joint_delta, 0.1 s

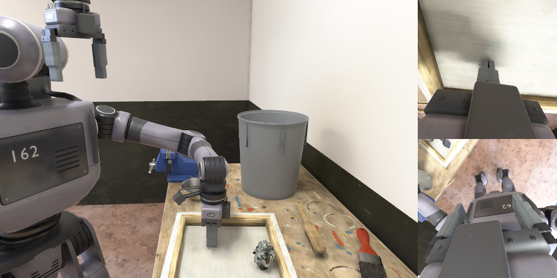R joints 155 -2 -100 62 154 -109 70, 278 27 460, 0 0 -100, 0 -100 0, 94. L joints 69 39 -71 90 -106 95 -105, 484 222 17, -2 0 -100, 45 -89 0, 1. Torso joints 389. Camera 842 -364 494, -51 82 -27, 85 53 0

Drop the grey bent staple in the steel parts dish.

R500499500498500499499500 L498499498498499498499499
